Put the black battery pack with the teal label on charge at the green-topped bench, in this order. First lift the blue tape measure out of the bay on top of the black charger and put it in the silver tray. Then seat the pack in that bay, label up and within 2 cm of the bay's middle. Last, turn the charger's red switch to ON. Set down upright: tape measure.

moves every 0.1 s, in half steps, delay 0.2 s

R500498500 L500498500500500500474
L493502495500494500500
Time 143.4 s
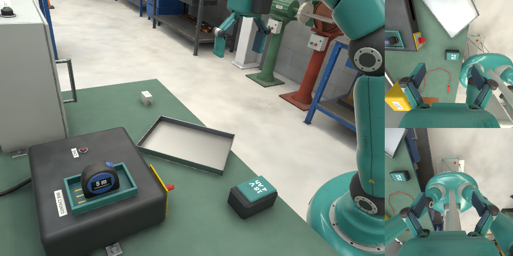C534 R621539432500600500586500551096e683518424 L530543395500600500586500551096e578523358

L482506489500488503500
L469514479501478504500
L458520473502470506500
L451522468502466509500
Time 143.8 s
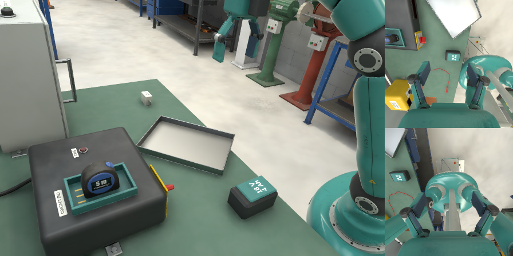C534 R621540432500600500586500551096e683518424 L525546392498600500579501561070e577523357

L451524468502464509500
R502498499 L451524468501464507500
L450524470501464507500
L450524470502464509500
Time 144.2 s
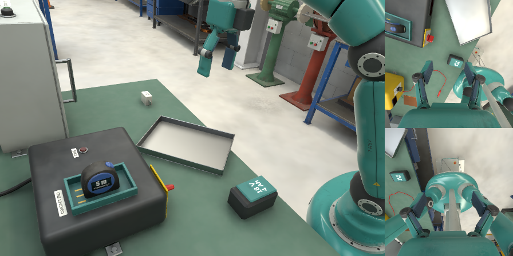C534 R621540432500600500586500551096e683518424 L515551387493600501563504578070e576524354

L451524468502464509500
L451522468499466508500
L450522470499466508500
L450524470502464509500
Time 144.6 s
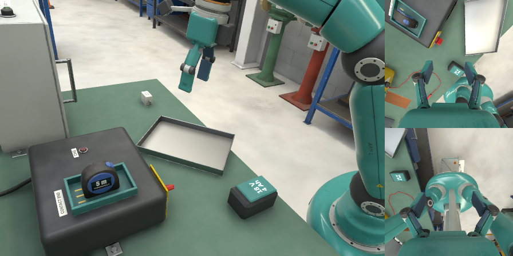C534 R622540432500600500586500551096e683518424 L505556380488599499540506592070e573525354

L451524468502464509500
L451522468502464509500
L450524470501464507500
L450524470501466507500
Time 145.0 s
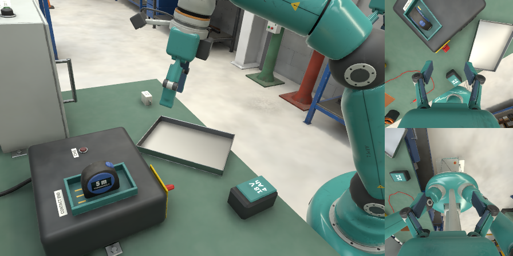C534 R622540432500600500586500551096e683518424 L494562373483598497514506599070e568528354

L450526470501466507500
L452526470502464509500
L452526470501464510500
L452526470499464508500
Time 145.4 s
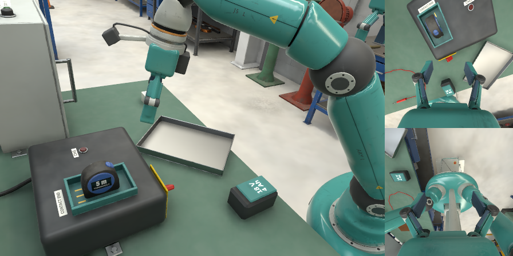C534 R621540432500600500586500551096e683518424 L482569366479597492484504599070e562533355

L452530470501464507500
L454532471502466509500
L457532472502466509500
L465530475501472507500
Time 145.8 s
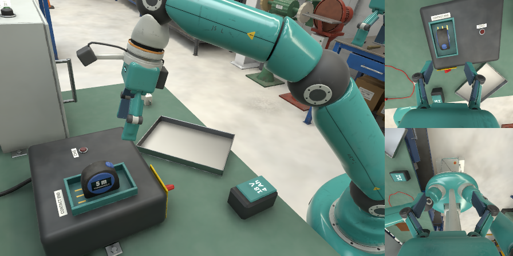C534 R621540432500600500586500551096e683518424 L473575361476596488461502592070e555539356

L473530484501482504500
L484520490
hold
hold
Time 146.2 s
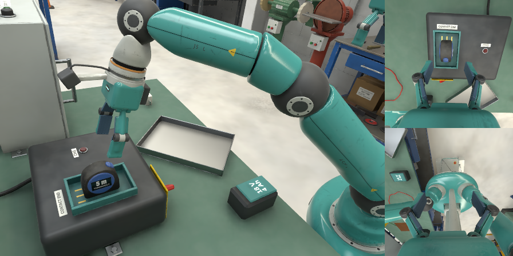C534 R621540432500600500586500551096e683518424 L467582357475596485448500585070e550544356

L502496499
hold
hold
L502496499
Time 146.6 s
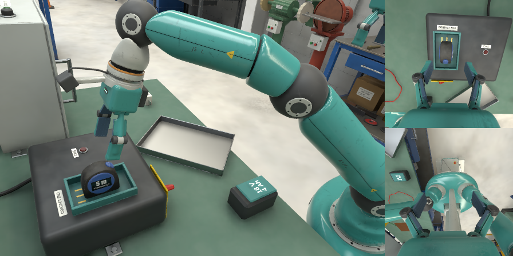C534 R621540432500600500586500551096e683518424 L467582357475596485448500586070e550544356

hold
hold
L500500497
L497514487
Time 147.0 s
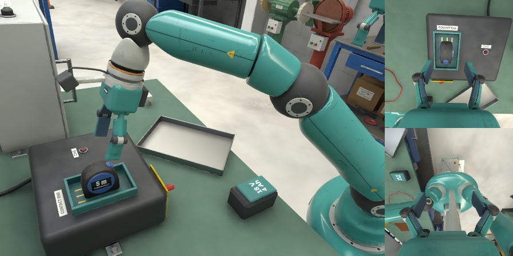C534 R621540432500600500586500551096e683518424 L467581357475596485448500586070e550544356

L492534478
L486556478
L481570482
L484562488
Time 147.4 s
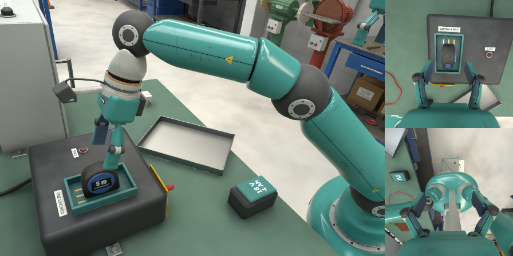C534 R621540432500600500586500551096e683518424 L465589353475596485448500586070e550544354

L489542494
L495520497
hold
hold
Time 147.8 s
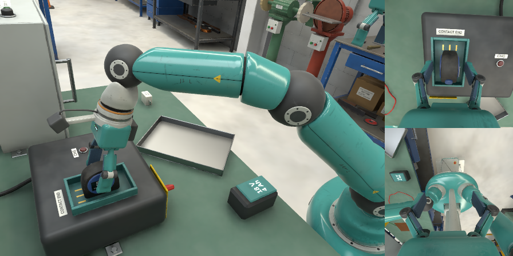C534 R621540432500600500586500551096e683518424 L462599352475596485448500586070e548546353

hold
hold
hold
hold
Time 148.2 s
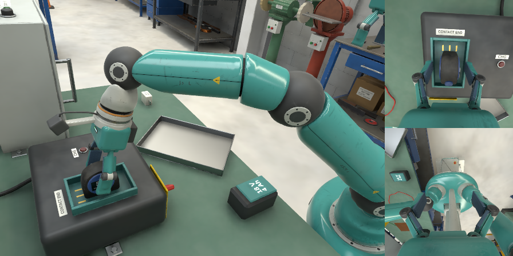C534 R621540432500600500586500551096e683518424 L462599352475596485448500586070e548546353

hold
L500496500500500500460
L500496500500500500460
L500498500500500500460
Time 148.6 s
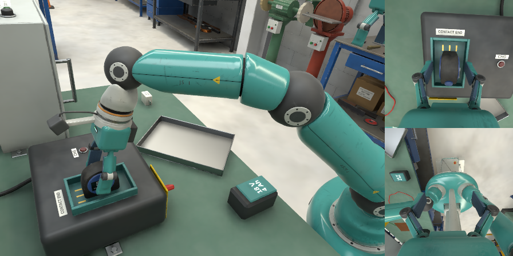C534 R621540432500600500586500551096e683518424 L462599352475596485448500586069e548546353

L500498500500500500461
hold
hold
hold
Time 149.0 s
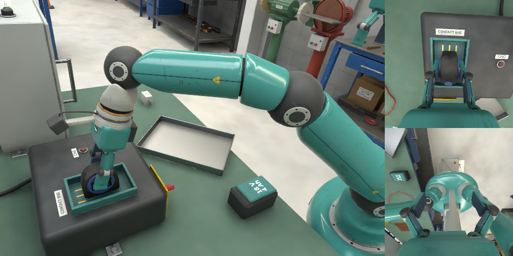C534 R621540432500600500586500551096e683518424 L462599352475596485448500586031e548546353

hold
L502486499
L502462499
L510444515
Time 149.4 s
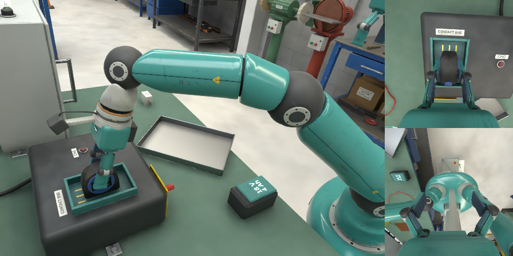C534 R621540432500600500586500551096e683518424 L462598352475596485448500586031e548546353

L531440542
L551458567
L561486582
L565510587
